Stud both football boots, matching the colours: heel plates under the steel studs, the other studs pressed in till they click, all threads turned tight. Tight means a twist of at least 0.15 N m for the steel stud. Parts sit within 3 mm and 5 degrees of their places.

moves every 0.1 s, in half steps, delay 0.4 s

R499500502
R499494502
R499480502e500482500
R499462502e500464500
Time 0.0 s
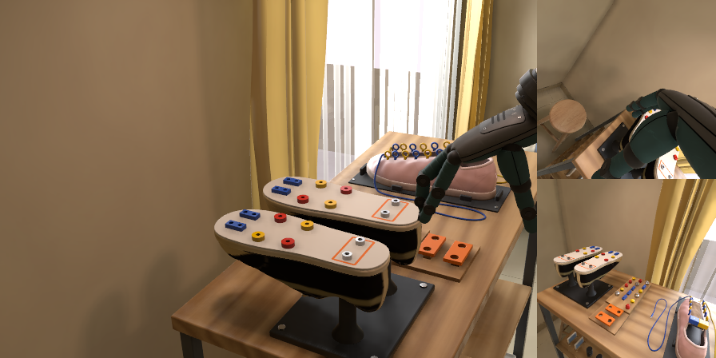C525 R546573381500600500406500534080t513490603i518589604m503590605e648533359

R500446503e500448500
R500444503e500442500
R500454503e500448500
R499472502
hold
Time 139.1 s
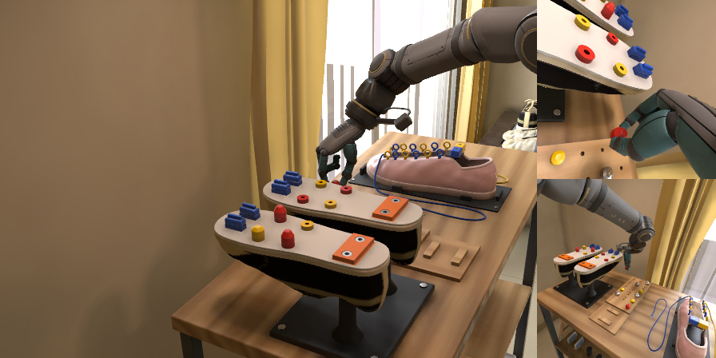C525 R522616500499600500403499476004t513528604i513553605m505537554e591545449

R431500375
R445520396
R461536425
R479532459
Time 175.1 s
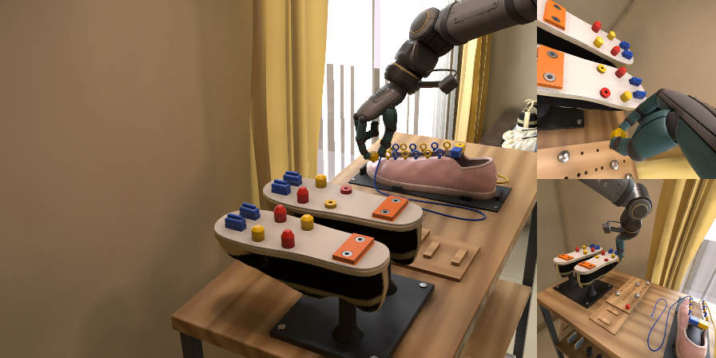C525 R536600490500600500403500476004t513528604i513553605m505537553e604531438

R455536440
R476534469
hold
hold
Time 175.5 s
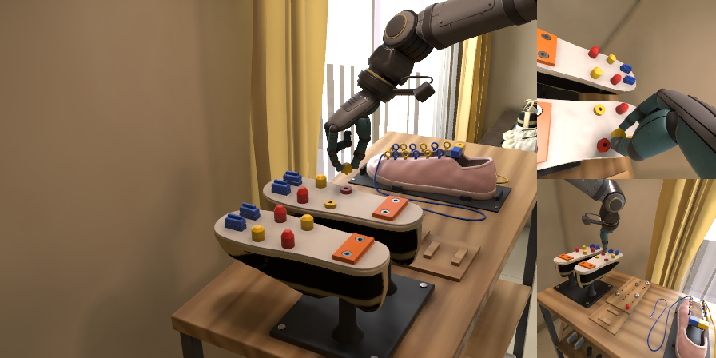C525 R523598473500600500403500476004t513528604i513553605m505537553e603529432

R500502500
hold
hold
R501504498
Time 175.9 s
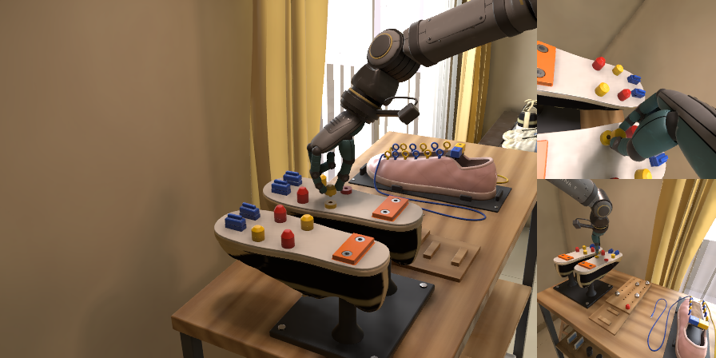C525 R517603465500600500403500476004t513528604i513553605m505537553e601530430

R500508496
R500510496
R499512497
R500512500
R500510500
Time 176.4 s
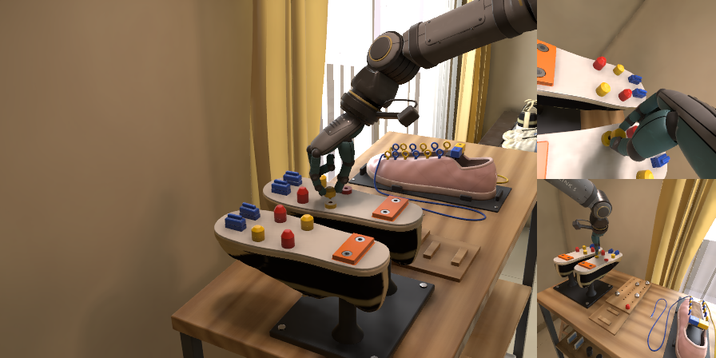C525 R517604465500600500403500476004t513528604i513553605m505537553e601530430

hold
R500504500
hold
hold
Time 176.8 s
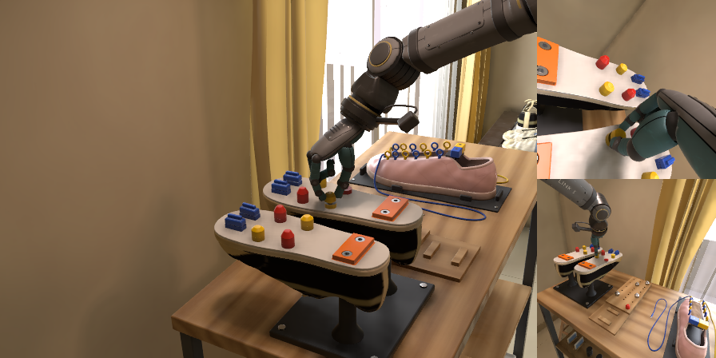C525 R517606464500600500403500476004t513528604i513553605m505537553e601530431

R499504502t501523490i504477490
R500508504t504535480i507466480m500500501
R500514504t505540475i508462474
R503518504t507540474i508462473
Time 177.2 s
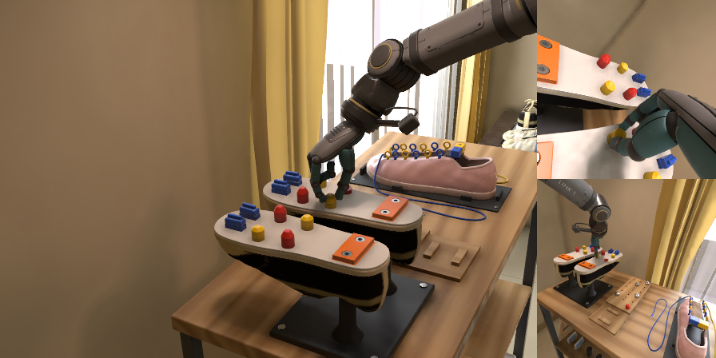C525 R517606464500600500403500476004t513528604i513553605m505537553e601530431

R503524504t507540474i508462473m500500499
R502528505
R502534505
R502538505
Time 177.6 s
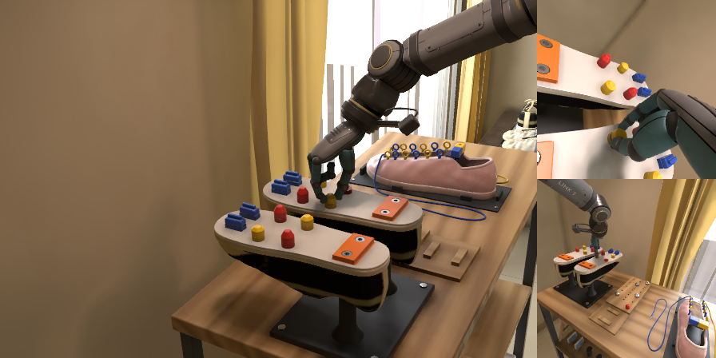C525 R517607464500600500403500476003t512529604i514552605m505537553e601531431

hold
hold
hold
Rt502525482i507469478
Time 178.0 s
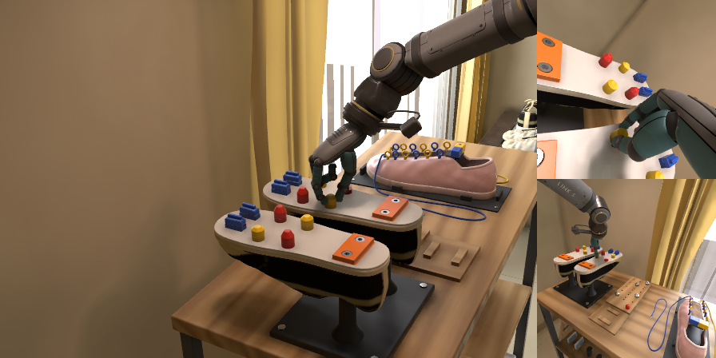C525 R518607464499600500403499476002t512530603i513553604m505537552e601531431

Rt500523483i506473481
hold
Rt497520485
R512510520t497511491i505477484m500500501
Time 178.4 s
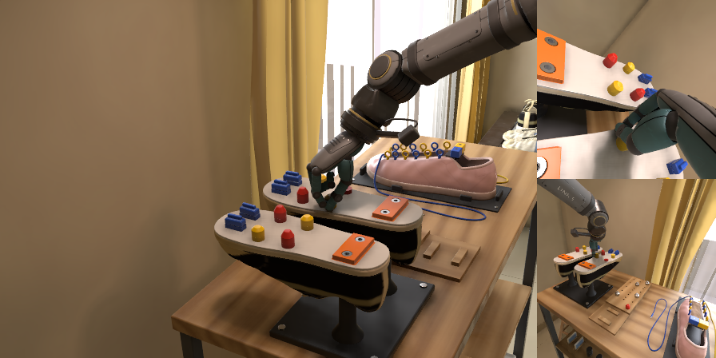C525 R517610462499600500403499475000t520544598i515543600m505537552e600531431

R512502520t493496502i502489495m500500504
R508496518t491476511i499508504m500499508e497500494
R508496520t492466513i498518506m500499506
R506494519i497520505m500500503
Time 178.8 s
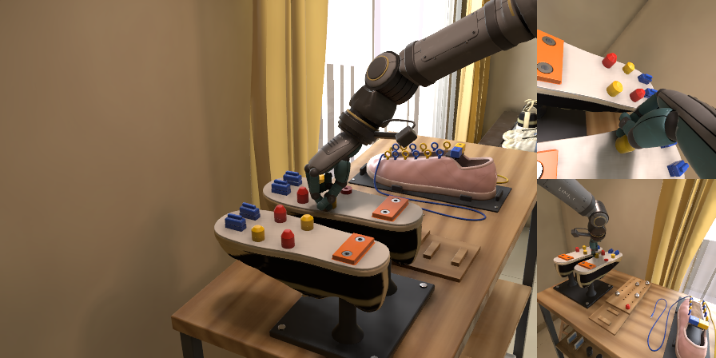C525 R516610462499600499403499475000t523555591i515540599m505537552e599531431

R502492517t493475508i497520504m500500502
R500480513t496488502i497515502m500500503
R504450509t497493500i498510500
R522430523t497498500i500501500
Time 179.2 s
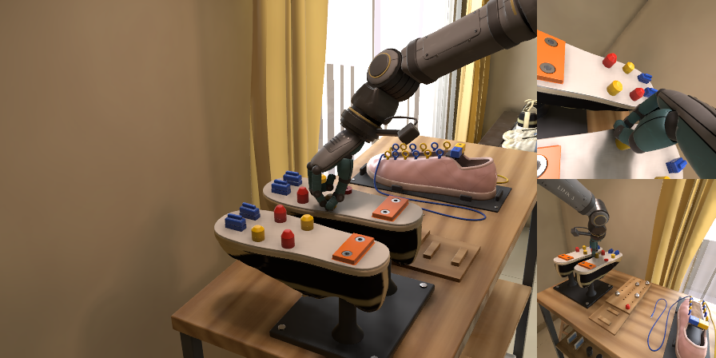C525 R517609463500600499403500475000t520537601i515548603m506536559e599531431

R553436553t498500500i501495500
R583460583i501493500
R602482602t499501500
R608496607
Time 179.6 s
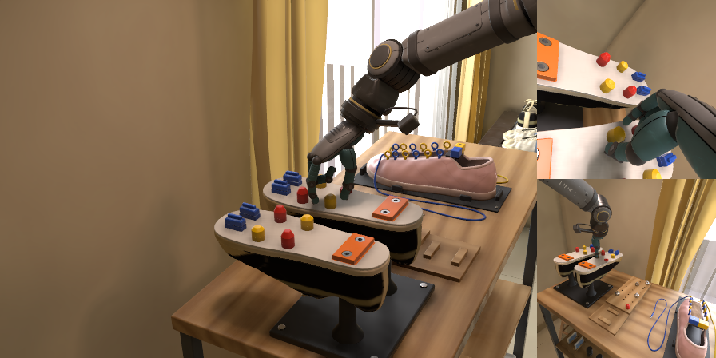C525 R518605465500600500403500476020t514519605i512566606m506536562e600531430

R609510606
R606532599
R594568584
R583598569
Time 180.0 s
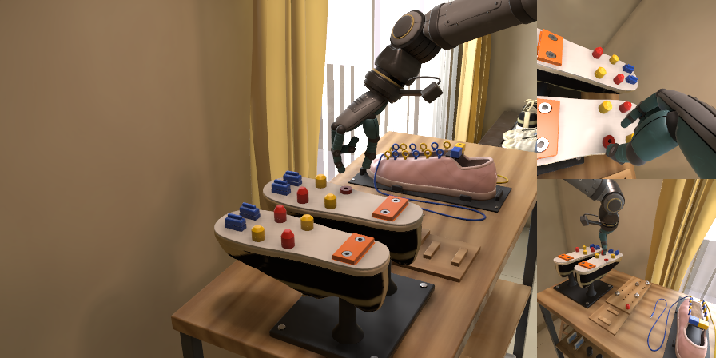C525 R529598476500600500403500476016t513519605i513560606m506536562e605529432

R570622555
R565632548e470538556
R561636544
R553630537
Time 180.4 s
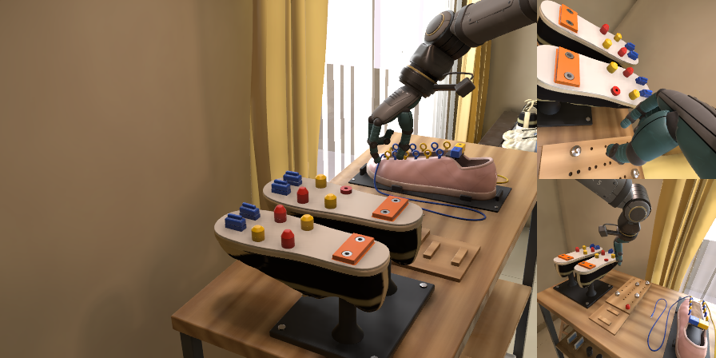C525 R545604491500600500403500476016t512519605i513559606m506536562e607529437

R538616527
R524592515
R511556508
R505528503
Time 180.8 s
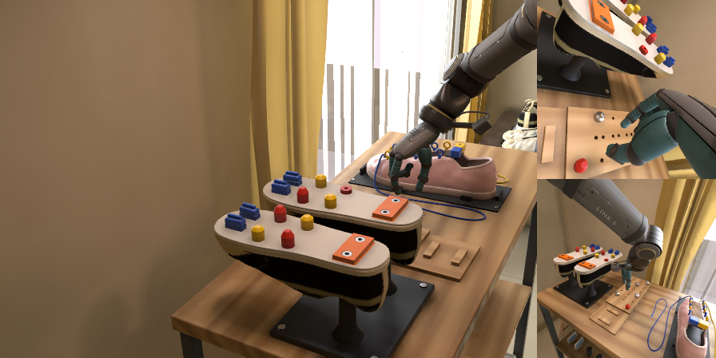C525 R555624499500600500403500476016t512519605i513559606m506536562e604535446

hold
hold
hold
R498508499
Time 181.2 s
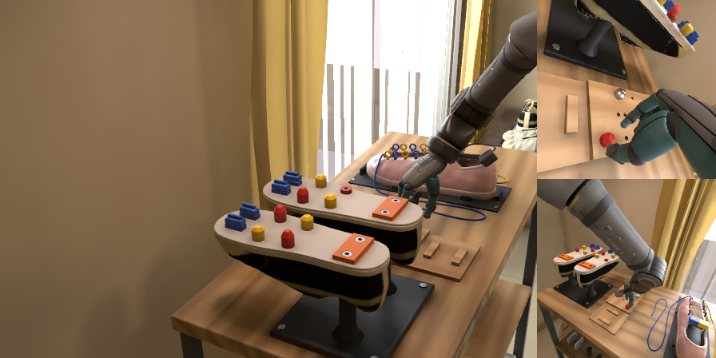C525 R559638502500600500403500476016t512519605i513559606m506536562e601541454

R499516497
R499524497
R501524498
R500518500
R500512500
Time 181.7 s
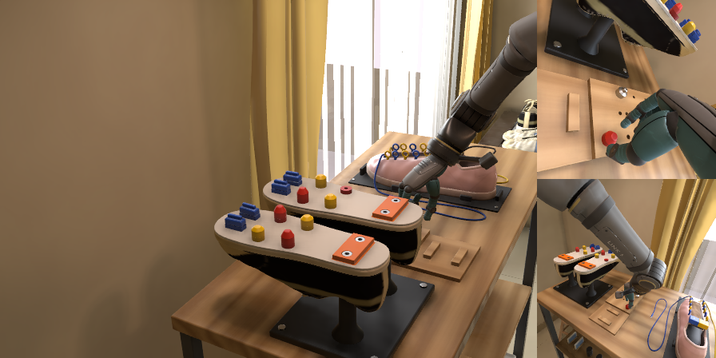C525 R559639502500600500403500476016t512519605i513559606m506536562e600542454

hold
hold
hold
Rt500503500i500496500
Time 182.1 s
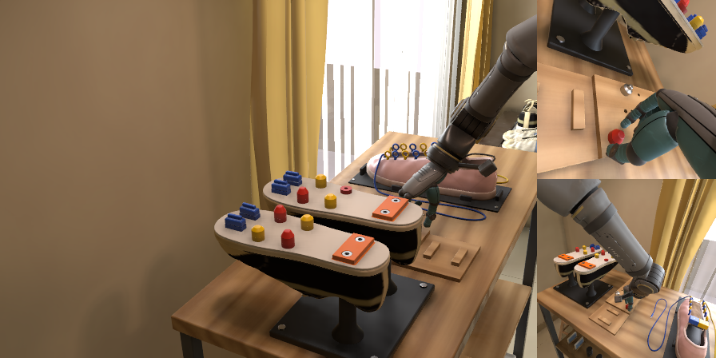C525 R560643502500600500403500476016t512519605i513559606m506536562e600543455

Rt500505500i500494500
Rt500505500i500494500
Rt500505500i500493500
Rt500505500i500493500
Rt500501499i500497499
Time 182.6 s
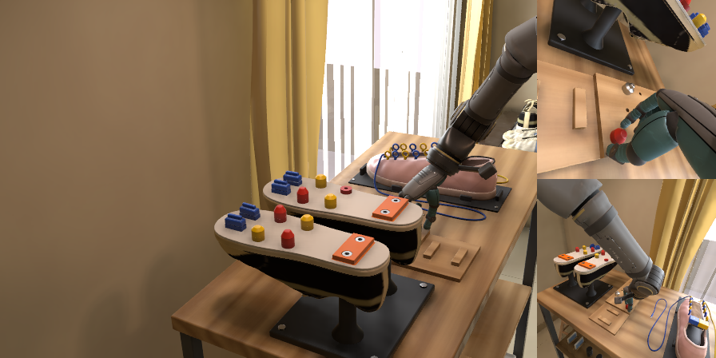C525 R559644502500600500403500476015t512520605i513559606m506536562e600544456

Rt501509497i502491496m500500499
Rt502516494i503484493m500500497
Rt503522492i504480491
R500496500i503481492m500500497
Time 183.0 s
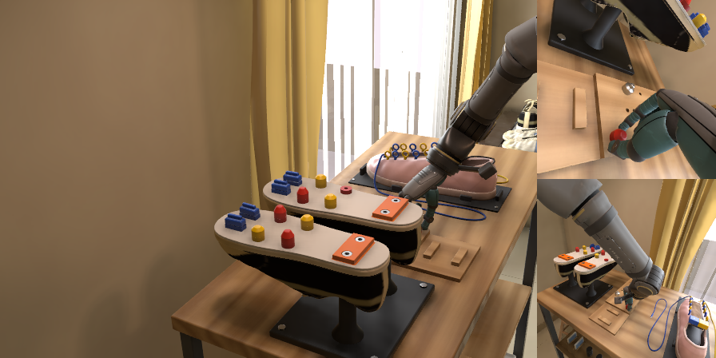C525 R559644502500600500403500476007t512524605i513553606m506536562e600544456

R500494500t502520493m500500497
R500488500
R500484500m500500497
R500474500
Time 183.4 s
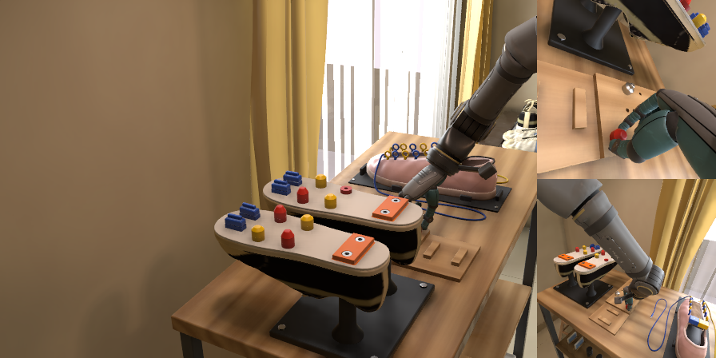C525 R559644502500600500403500476005t513526604i513551605m506536560e600544456

R497464501
R495442497m500500498
R488422493
R474400484
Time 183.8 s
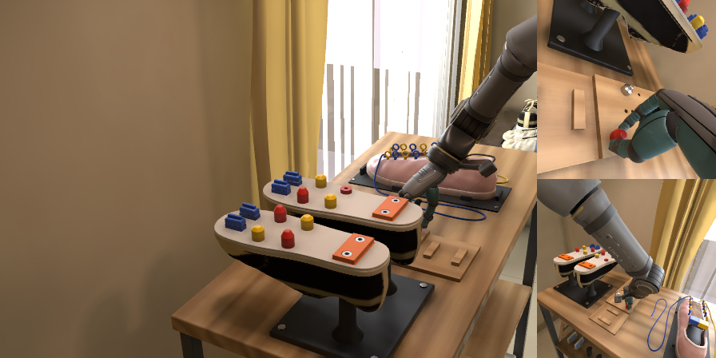C525 R559642501500600500403500476005t513526604i513551605m506537557e600543455

R460386474m500501498
R450376467
R444374461
R440376459
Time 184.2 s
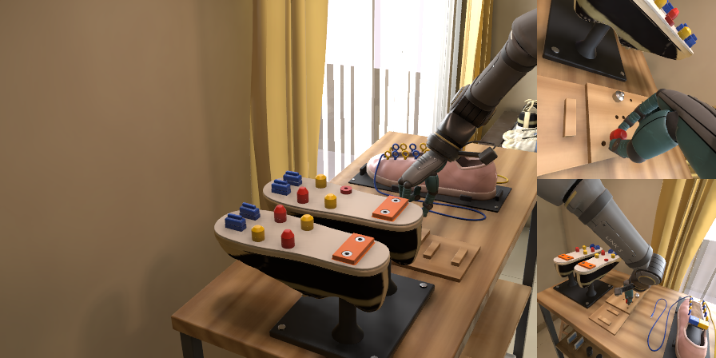C525 R559635501500600500403500476005t513526604i513551605m506537554e602539452

R436384455
R422406447
R408432435
R395464426
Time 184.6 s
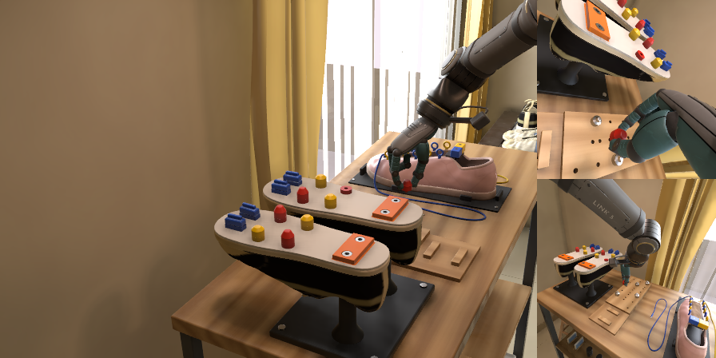C525 R552616497500600500403500476006t513526604i513551605m506538553e605533443

R393488425e469506477
R413516438e466512484
R438534458
R467534478
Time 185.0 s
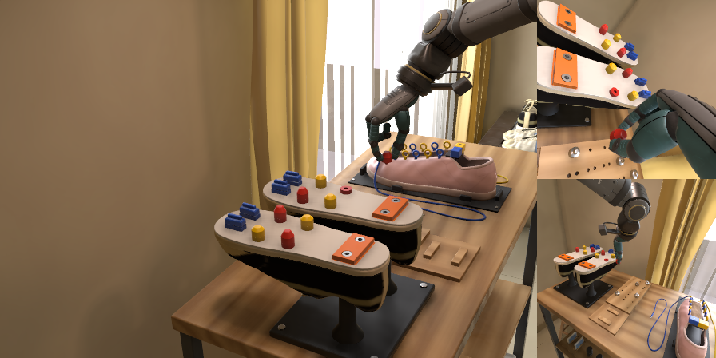C525 R541601489500600500403500476006t513526604i513551605m506538553e607529437

hold
hold
hold
R502500501
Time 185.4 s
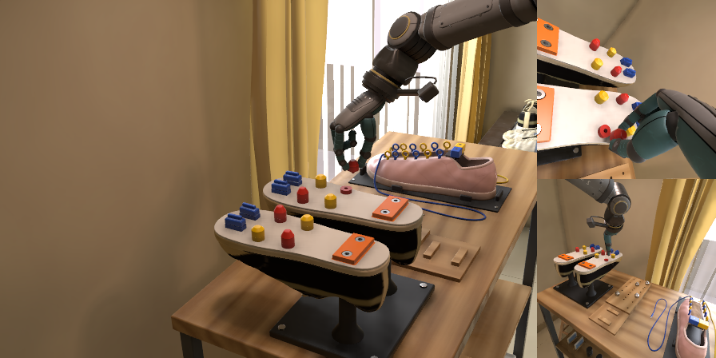C525 R526601478501600500403501476006t513526604i513551605m506538553e602530434

hold
R500502500
R499506497
R500510496
R500512496
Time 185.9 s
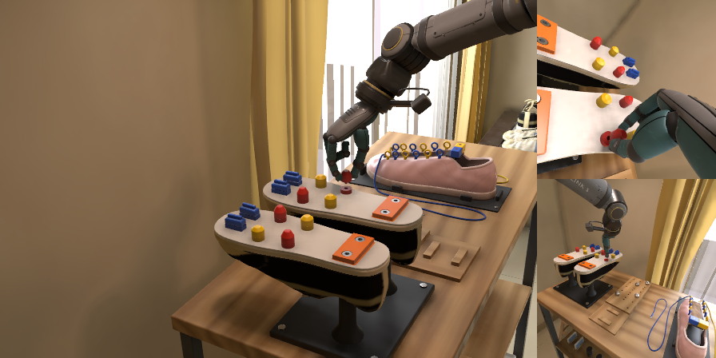C525 R524603477500600500403500476006t513526604i513551605m506538553e601531434

R501512498
R500512500
hold
hold
hold
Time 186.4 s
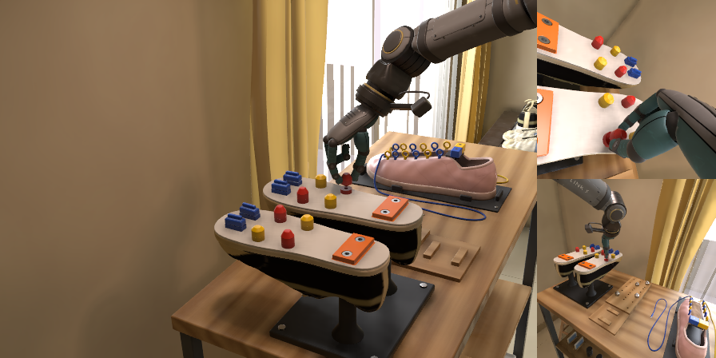C525 R524605476500600500403500476006t513526604i513551605m506538553e601531434

hold
R501504503t505530486i506471485m500500501
R501508503t507541475i509462474
R501514503t507541474i509461473
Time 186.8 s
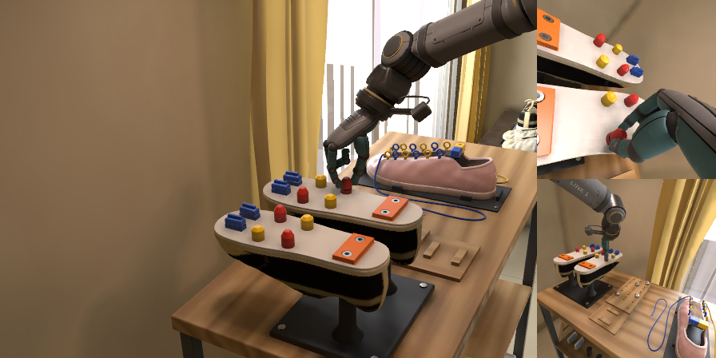C525 R524606476500600500403500476006t513526604i513551605m506538553e601531434

R504518502i510461472
R504522502m500500499
R504528502
R502532501
R502536501
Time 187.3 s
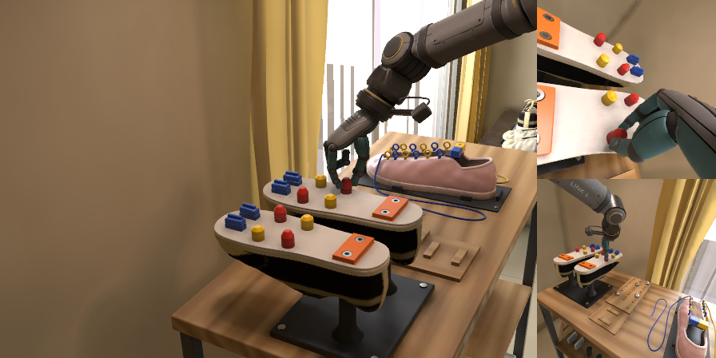C525 R524607476500600500403500476004t513527604i513551605m506538553e600532434

hold
hold
hold
R497516501t504529484i507465481
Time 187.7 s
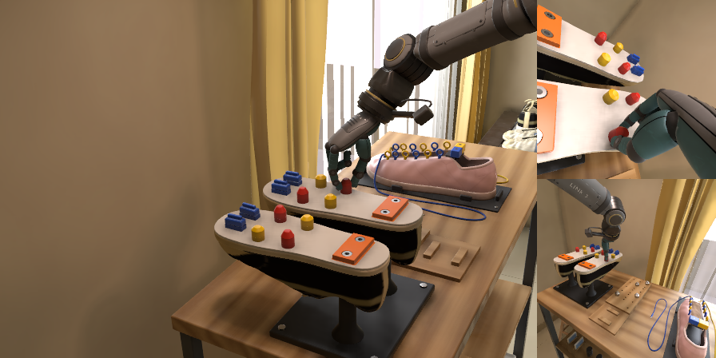C525 R525607476499600500403499476003t513529603i513553605m506538552e601532434

R496502500t501511496i502487496
R493498501t500499500i500501500
R496498500t500499500
R497494501t500500499i500503500
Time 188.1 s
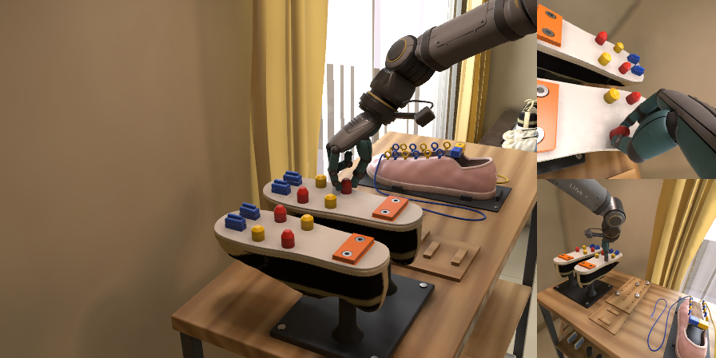C525 R525608476498600500403498476003t513530602i513554605m506538552e600532434

R498484499t500500499i500503500
R498462499t500498499i500504500
R498442499i500502500
R499446502t500496500m500500502
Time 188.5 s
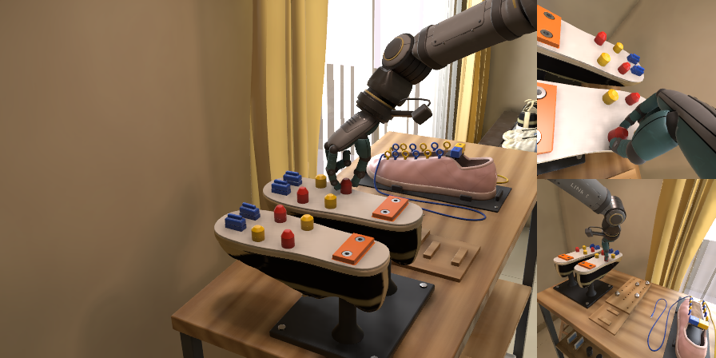C525 R524607476500600500403500476007t513526603i513555605m506538552e601532434

Rt500496501m500499505
Rt500497502m500499507
Rt500498502m500499506
Rm499500505
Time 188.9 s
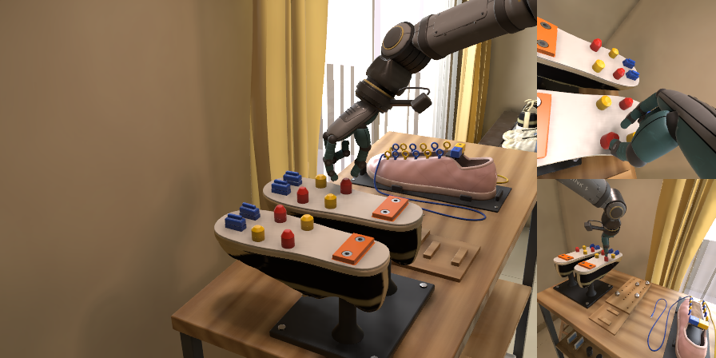C525 R524602476500600500403500476011t513525602i513558605m506538552e602531433

Rm499500502
Rt500499500m500500502 B497497500
B489490500
B481483500
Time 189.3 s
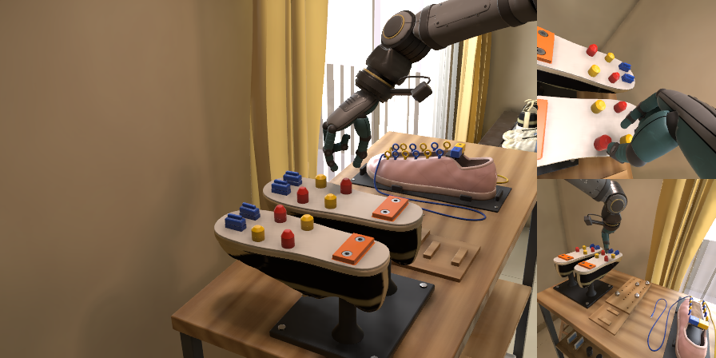C525 R524599476500600500403500476014t513521604i513558605m506536559e602530433

B480482500
B488489500
hold
hold
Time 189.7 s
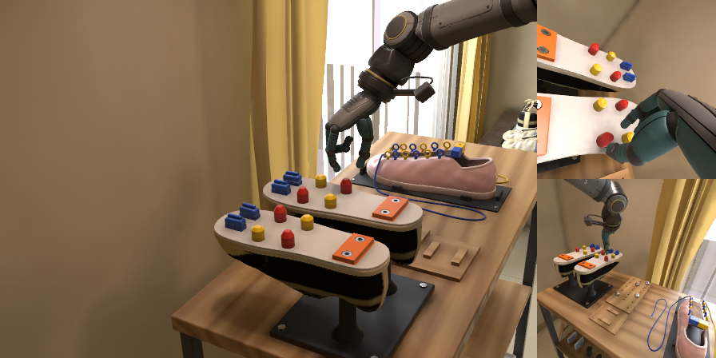C525 R527599477500600500403501476014t513520604i513558605m506536561e604530433

hold
hold
hold
hold
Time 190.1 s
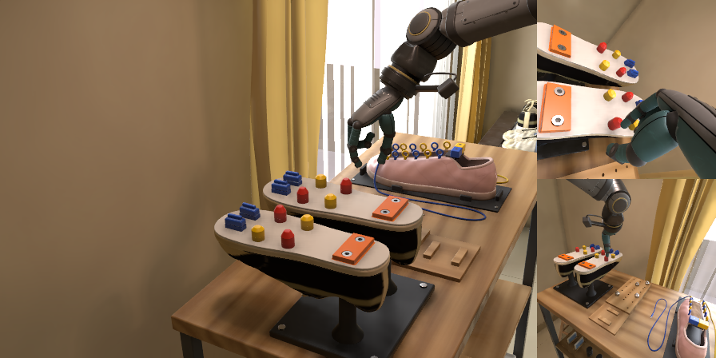C525 R533599478500600500403500476015t513520604i513558605m506536562e612530435

R491498525500508500500t500499500i500501500
R483498550500518500500
R470498586500530500500
R461500608500538500500
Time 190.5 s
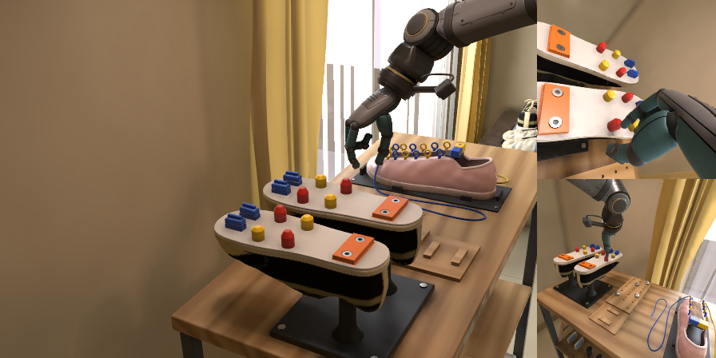C525 R533599478500600500403500476015t513520604i513558605m506536562e611530435

R455506623500544500500
R455516628500546500500
R459538619502548501500
R466562606502548501500
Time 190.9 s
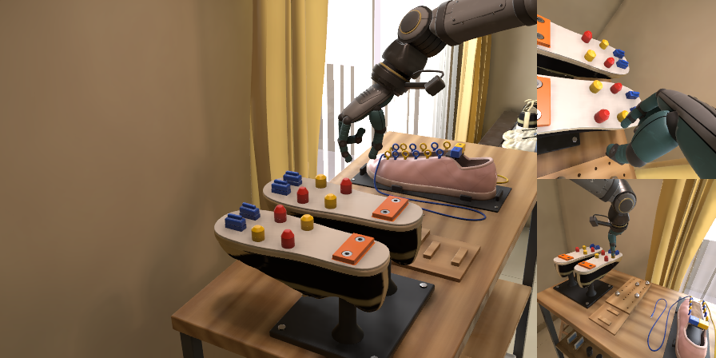C525 R530598486500600500401500486016t513519604i513559605m506536562e609532437

R473586594502548501500
R476602587501548503500
R477612585501548503500
R478616584502548501500
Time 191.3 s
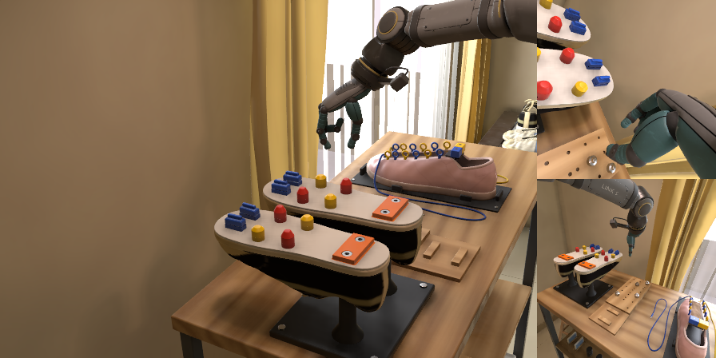C525 R523602505501600500401501510016t513519604i513559605m506536562e600542445

R480612576502548501500
R481606565502544501500
R486594547502530501500
R493582530
